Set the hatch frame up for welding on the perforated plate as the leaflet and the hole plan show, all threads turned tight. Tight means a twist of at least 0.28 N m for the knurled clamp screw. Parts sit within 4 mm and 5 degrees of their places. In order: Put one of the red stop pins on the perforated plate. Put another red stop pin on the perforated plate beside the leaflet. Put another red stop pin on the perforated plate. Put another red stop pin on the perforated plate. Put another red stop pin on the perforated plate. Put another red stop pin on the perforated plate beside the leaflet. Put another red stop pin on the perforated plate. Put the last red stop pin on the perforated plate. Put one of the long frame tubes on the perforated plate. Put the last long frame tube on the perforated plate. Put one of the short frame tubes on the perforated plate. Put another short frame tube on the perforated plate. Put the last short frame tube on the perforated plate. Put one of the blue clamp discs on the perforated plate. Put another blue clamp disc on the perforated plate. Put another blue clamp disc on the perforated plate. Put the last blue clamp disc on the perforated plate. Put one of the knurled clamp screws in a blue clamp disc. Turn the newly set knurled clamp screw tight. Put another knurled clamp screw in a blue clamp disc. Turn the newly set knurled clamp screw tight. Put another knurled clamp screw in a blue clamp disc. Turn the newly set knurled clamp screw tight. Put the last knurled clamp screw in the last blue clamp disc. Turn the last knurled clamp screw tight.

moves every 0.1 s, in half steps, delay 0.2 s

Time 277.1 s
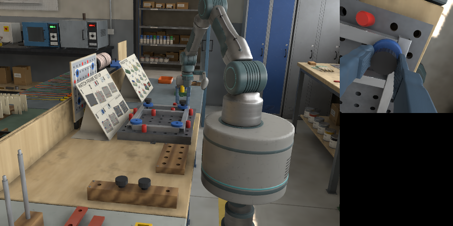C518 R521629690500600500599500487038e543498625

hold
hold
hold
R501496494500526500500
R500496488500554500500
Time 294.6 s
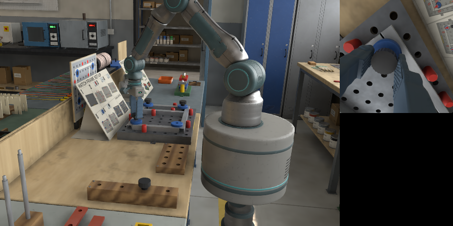C518 R456627627499600500467499594038e508490591

R510500501500542498500
R504500500502516500500
hold
hold
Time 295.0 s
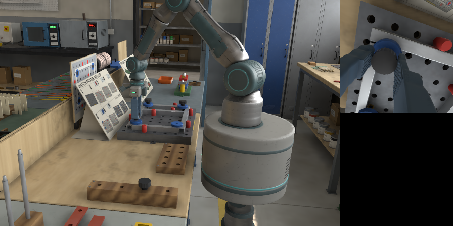C518 R458627627500600500512500599038e509490591

R502500500502500500510
R502500500500500500509
hold
hold
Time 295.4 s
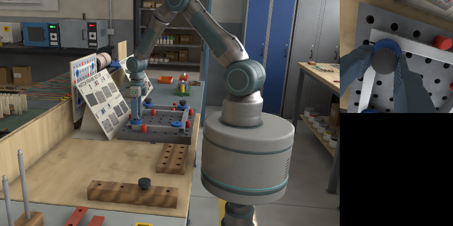C518 R458627627499600500513500599043e509490591

R500496498502496500500
R496494500502476500500
R490496501500448500500
R484496499498414500500
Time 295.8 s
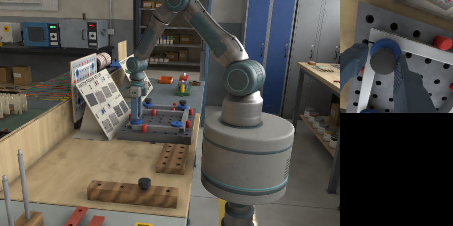C518 R458627627500600501507499600047e508490591

R480498493500388500500
R480496488500374500500
R484498482500372500500
R488498479500372500500
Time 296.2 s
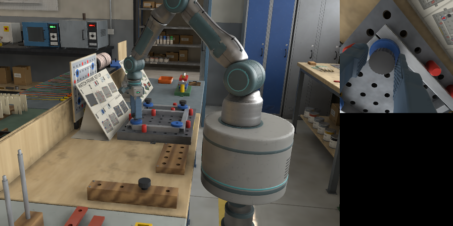C518 R454627626500600500441500580047e507491591

R492498475498372501500
R496496475498372501500
R501498475501372502500
R507498476500372502500
